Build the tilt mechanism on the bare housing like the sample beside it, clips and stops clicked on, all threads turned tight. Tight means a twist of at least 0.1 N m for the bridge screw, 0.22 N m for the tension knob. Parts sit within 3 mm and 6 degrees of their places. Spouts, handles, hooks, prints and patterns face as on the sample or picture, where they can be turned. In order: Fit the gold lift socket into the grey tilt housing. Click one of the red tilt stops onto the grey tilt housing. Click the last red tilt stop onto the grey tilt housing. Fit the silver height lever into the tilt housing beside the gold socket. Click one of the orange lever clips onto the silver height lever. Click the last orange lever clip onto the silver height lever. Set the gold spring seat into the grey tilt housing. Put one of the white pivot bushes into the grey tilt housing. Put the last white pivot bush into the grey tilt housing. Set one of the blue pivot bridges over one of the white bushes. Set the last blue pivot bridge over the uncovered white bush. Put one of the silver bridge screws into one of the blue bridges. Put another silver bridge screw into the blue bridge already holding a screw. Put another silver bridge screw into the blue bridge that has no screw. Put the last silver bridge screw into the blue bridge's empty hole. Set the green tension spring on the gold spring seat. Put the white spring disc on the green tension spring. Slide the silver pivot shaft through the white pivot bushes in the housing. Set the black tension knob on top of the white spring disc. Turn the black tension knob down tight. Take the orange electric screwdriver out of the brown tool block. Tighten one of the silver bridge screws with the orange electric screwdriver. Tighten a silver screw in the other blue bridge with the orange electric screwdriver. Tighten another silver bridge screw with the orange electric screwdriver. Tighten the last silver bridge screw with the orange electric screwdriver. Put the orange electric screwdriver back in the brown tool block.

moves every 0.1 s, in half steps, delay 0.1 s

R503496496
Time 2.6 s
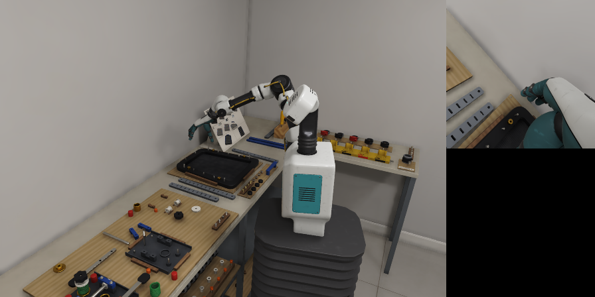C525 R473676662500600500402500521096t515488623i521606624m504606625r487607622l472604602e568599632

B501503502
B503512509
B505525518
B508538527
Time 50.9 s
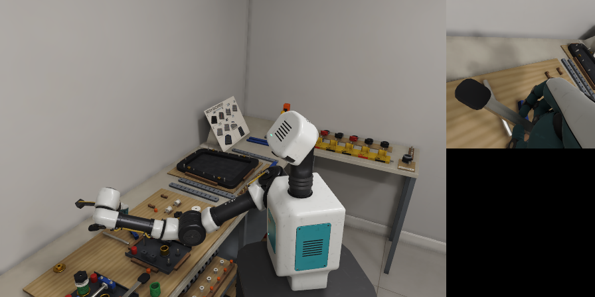C525 R396713524500600500490500599005t518532607i519559609m507545563r490543556l478541551e476688493

R527478540500542498500
R525484537500544498500
R523494531500542500500
R519502526500536500500
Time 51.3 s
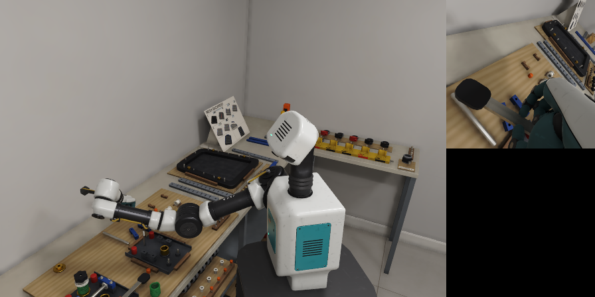C525 R402709533500600500522500598005t518532607i519559609m507545563r490543556l478541551e473683498

R513512519500524500500
R510520510
R507516503
R504504501
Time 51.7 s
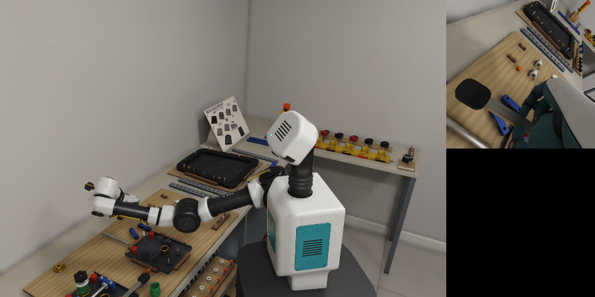C525 R404711537500600499539500592005t518532607i519559609m507545563r490543556l478541551e472681500

hold
R502494498
hold
B497503495
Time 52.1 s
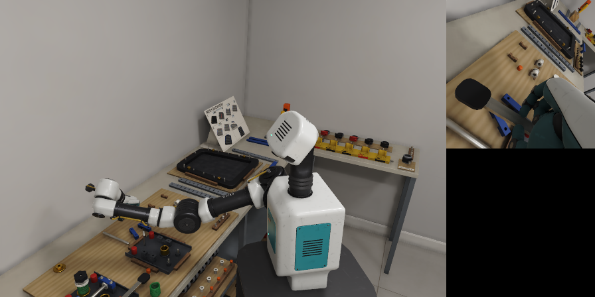C525 R404713538500600500539500592005t518532607i519559609m507545563r490543556l478541551e472682500

B490511482
B481522464
B473532448
B467538439
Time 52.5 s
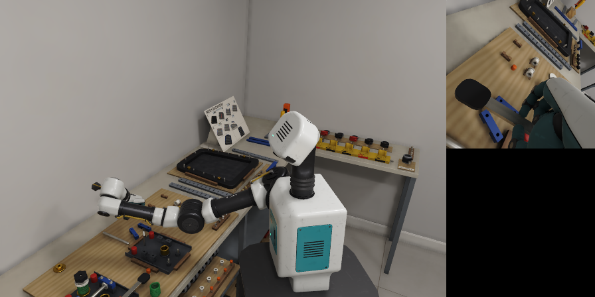C525 R409714541501600499542500591005t518532607i519559609m507545563r490543556l478541551e479682501

B467538439
B470534444
B478526457
B488514476
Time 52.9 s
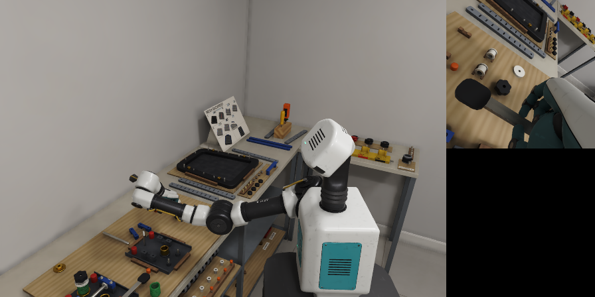C525 R446712551500600500558500581005t518532607i519559609m507545563r490543556l478541551e503682500

hold
hold
hold
hold
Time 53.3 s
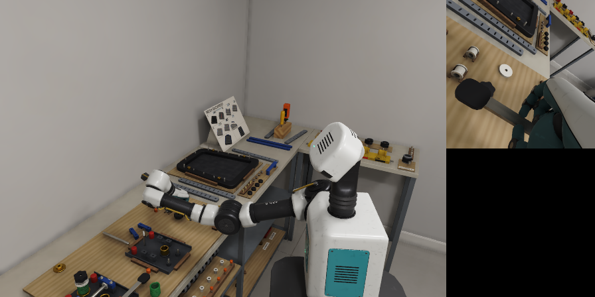C525 R453713553500600499562500579005t518532607i519559609m507545563r490543556l478541551e508681499

hold
hold
hold
Rt499504498i501492495
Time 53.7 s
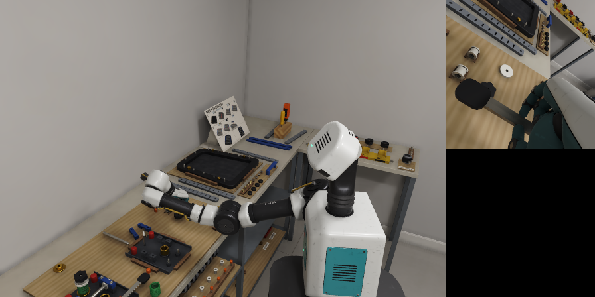C525 R453713553500600500562500579005t518532607i519559609m507545563r490543556l478541551e508682499

hold
hold
hold
R503508496
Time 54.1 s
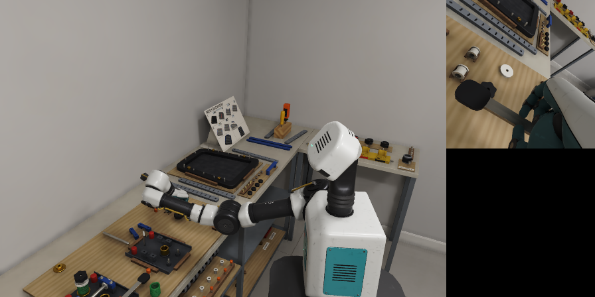C525 R453713553500600499562500579005t518532607i518559608m507545563r490543556l478541551e508682499

R503526496
R504560499
R504582499
R504600499
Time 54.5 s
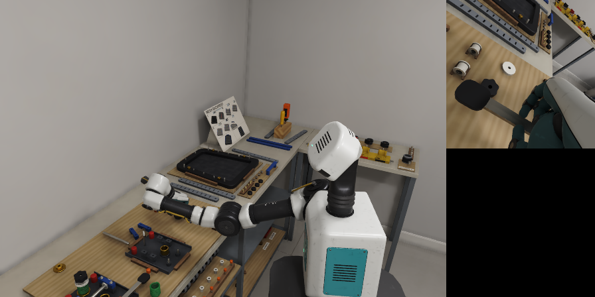C525 R453719553500600500562500579005t518532607i518559608m507545563r490543556l478541551e509683499

R504598499
R504574499
R505548497
R502518498
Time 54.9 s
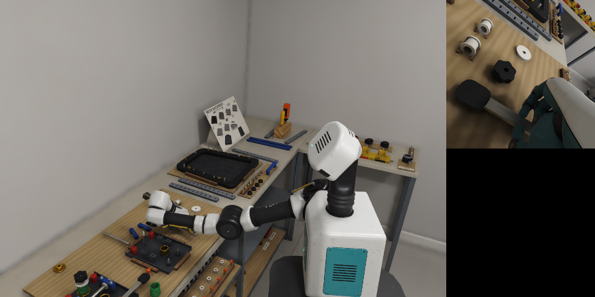C525 R454738554500600499562500579005t518532607i518559608m507545563r490543556l478541551e511686498

R503504496502500500500
hold
hold
hold
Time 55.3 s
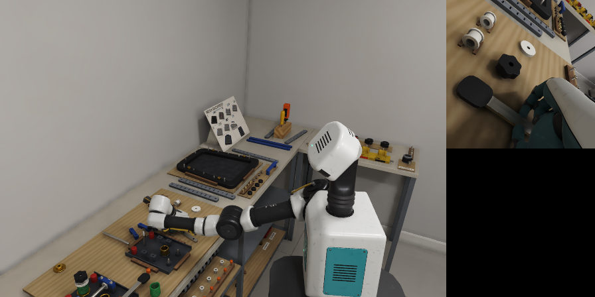C525 R453741553500600500562500579005t518532607i518559608m507545563r490543556l478541551e511686498

hold
hold
R505494497
hold
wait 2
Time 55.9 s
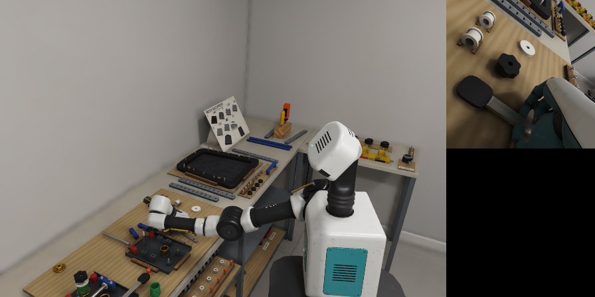C525 R454741553500600500562500579005t518532607i518559608m507545563r490543556l478541551e511687498

Rt499503498i501494496
Rt500501499i501498499
Rt500499500i500501500
Rt500496500i499503500
Rt500494501i499505499
Rt499490500i498511499m500499505r500499504l500500503
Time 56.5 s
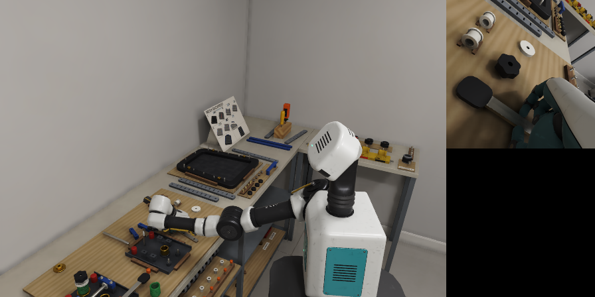C525 R454740553500600500562500579009t518530607i518561609m507545563r490543556l478541551e511687498

Rt499495499i499509499m500500506l500499503
Ri499505500m500500506r500498507l501498506
R502494498m499500505r500500504l501499503
R502486498m499499505r500500504l500500503
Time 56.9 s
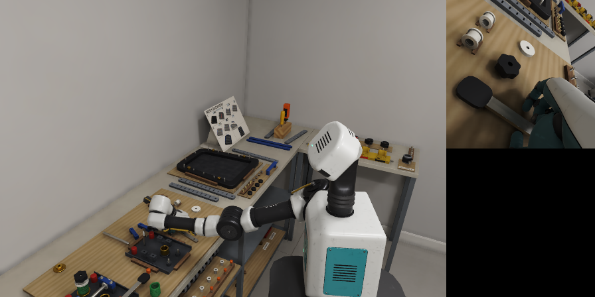C525 R454740553500600500562500579019t517523606i517571608m507545569r490541561l478540556e511687498

R504476499r500500502l500500502
R505472497m500499502r500500502
R505472497500498500500r500500502
R502480498500482500500l501500501
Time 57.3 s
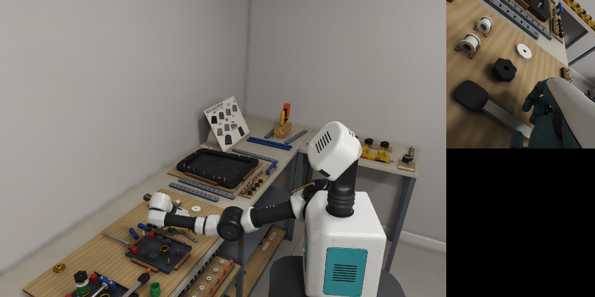C525 R454737553500600500562500579019t517524606i517570608m506544574r490541564l478540558e511688498

R502490498500464500500r500499501
R502498498500438500500
R502496498500418500500l500499501
R502496498500404500500
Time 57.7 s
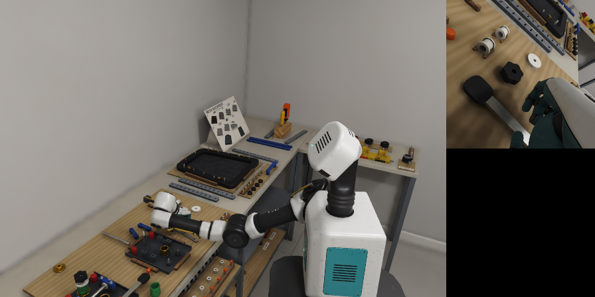C525 R454736553500600500537500593018t517524606i517570608m506543574r490540566l479540559e516695498

R502496498500398500500
R502496498500396500500
R502496498500396500500
R503496496500396502500
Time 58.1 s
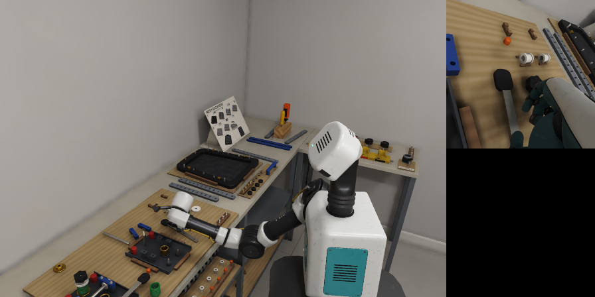C525 R454735554500600500471500596018t517524606i517570608m506543574r490540566l478539560e531709500

R501496496500394502500
R500496498500396502500
R500496498500396500500
R502496498500396500500
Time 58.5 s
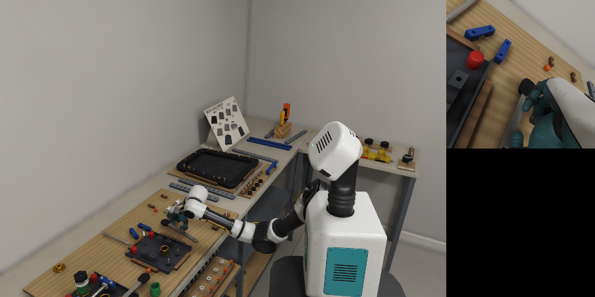C525 R454735553500600500416500555018t517524606i517570608m506543574r490540566l478539560e544713511

R502496498498394500500
R502496500498394500500
R500494500498396502500
R500494498498394502500
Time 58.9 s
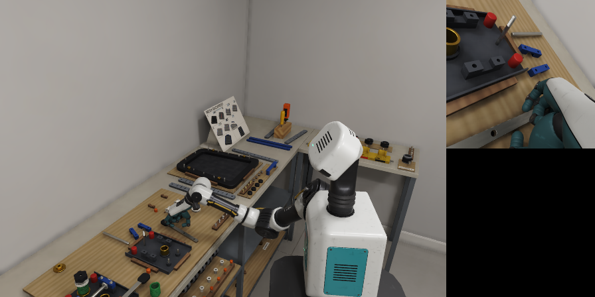C525 R454736553501600501401501488018t517524606i517570608m506543574r490540566l478539560e548706524

R502494500498396500500
R502494498498410500500
R501494496498428500500
R499498496500454502500
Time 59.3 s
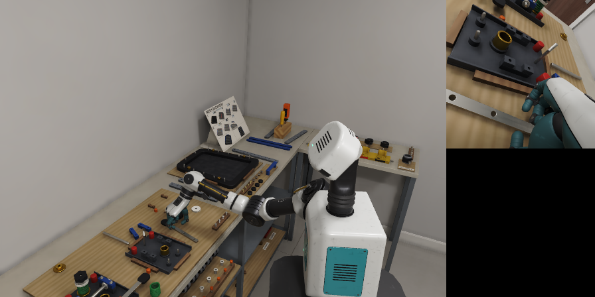C525 R454736554501600500427500431018t517524606i517570608m506543574r490540566l478539560e536694528

R496500499
R496506501
R496506501
R496504499
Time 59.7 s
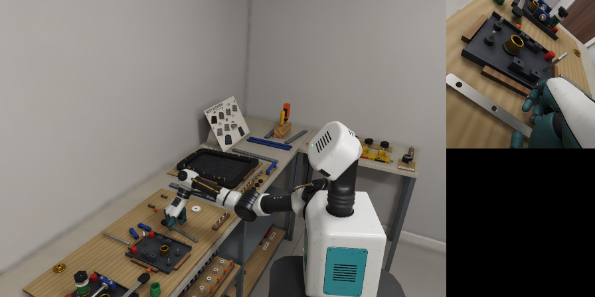C525 R453736554500600500438500421018t517524606i517570608m506543574r490540566l478539560e529688527

hold
hold
hold
R505502497500502500500t501503500i501496500
R505508497500506500500t501505500i501495500
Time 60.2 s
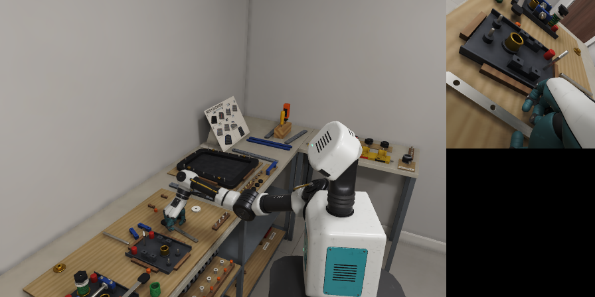C525 R452737554500600500438500422018t517524606i517570608m506543574r490540566l478539560e527687527

R505514497i501495500
R504512499500504500500i500495500
R504508499i500495500
Rt500501500i500495500
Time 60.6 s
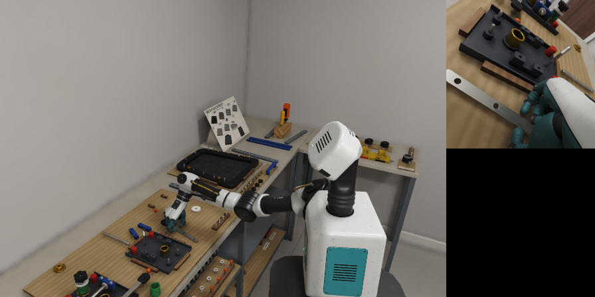C525 R452740554500600500436500423011t518528606i518565608m506543574r490540566l478539560e528688526

Rt500502500i501495500
R503496496t500504500i500500499
Rt500504500
Rt500501500i500499499
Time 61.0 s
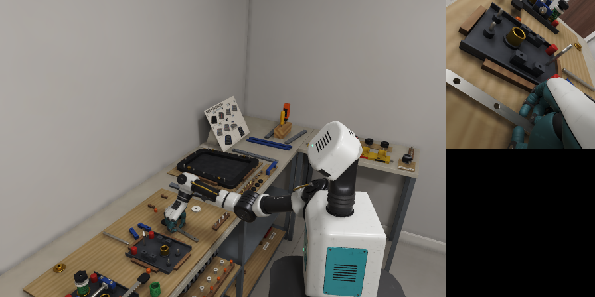C525 R452741554500600500436500424006t518531606i518560608m506543574r490540566l478539560e528688526

Rt500501499i500495499l501500499
R503494496t500503498i501493498m500500497r500500497l501500497
R503484494t500505497i501493497
R503472493502502500500t501505498m500500497r500500497
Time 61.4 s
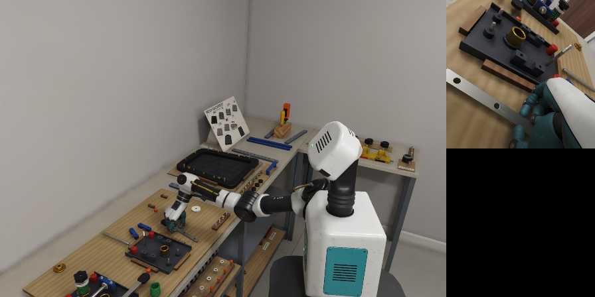C525 R452741554500600500436500424004t517532606i518559608m506543572r490540564l479539558e528688526

R507460487502510500500t500506498i501493497m500500497r500500497l501501497
R510458480500518500500m500500497
R513464474500530500500m500500497r500500497
R511470474500536500500m500500497r500501497l500500498
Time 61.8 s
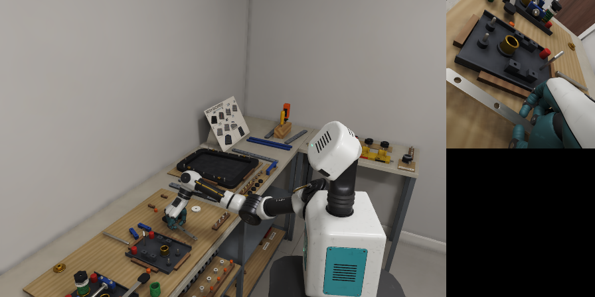C525 R453735552500600500430500429004t518532607i518559608m506543568r490540561l479540555e533692527

R512476472500542500500
R510478471500542500500t501505497m500500497r500501497l500500498
R512482468500542500500
R512482468500542500500
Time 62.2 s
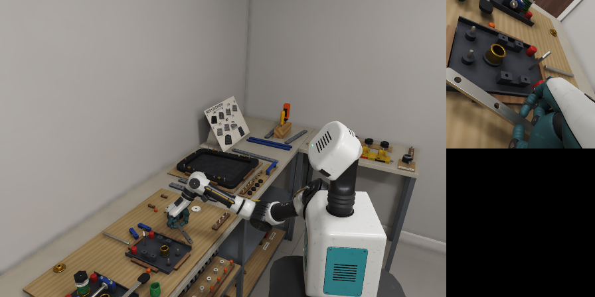C525 R455731547500600500413501450004t518533607i518559608m506543565r490541558l479540553e544700528

R515484464498542500500m500501498r500501499l500501499
R516484460500542500500
R517486456500542500500
R517486452500542500500m500501500r499501499l500501499
